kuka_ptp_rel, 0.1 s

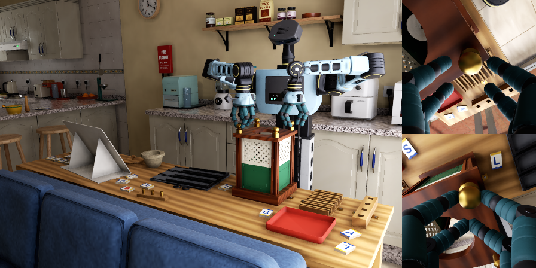R joints 109 17 -102 74 -71 89 -6, 528 -56 300, -1 0 -100, -48 -88 0, 19, tips 18 -17 130, 19 19 131, -19 5 126, -19 -5 126. L joints 114 42 -102 112 108 -87 25, 419 125 301, 0 0 -100, -73 69 0, 39, tips 18 28 131, 19 -27 131, -19 -27 131, -19 27 131. Torso joints 718. Base. Camera 1854 474 556, -86 -47 -20, -48 88 -2

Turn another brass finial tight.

R: PTP_REL {A1 0.09, A2 -0.49, A3 -0.27, A4 -0.84, A5 0.38, A6 -0.05, A7 4.36}
R: GRIP(4.5)
L: PTP_REL {A1 1.21, A2 0.43, A3 -0.98, A4 1.09, A5 0.43, A6 0.65, A7 12.42}
